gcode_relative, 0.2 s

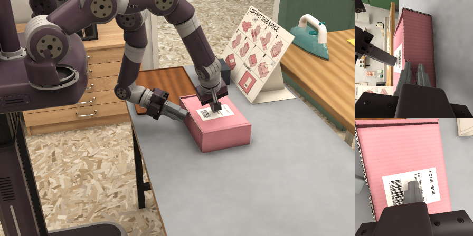R 559 -44 897, 24 39 -89, 96 5 28, 0. L 452 -19 867, 80 -49 -34, -29 17 -94, 15. Base. Camera 147 -1266 1632, 19 83 -52, 97 -23 -2

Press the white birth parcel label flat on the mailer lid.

T1 G91 G1 X-19.8 Y-2.4 Z-0.4 A-0.4 B0.3 C0.3 S0.0
T2 G91 G1 X0.0 Y0.0 Z0.0 A0.0 B0.0 C0.0 S14.3
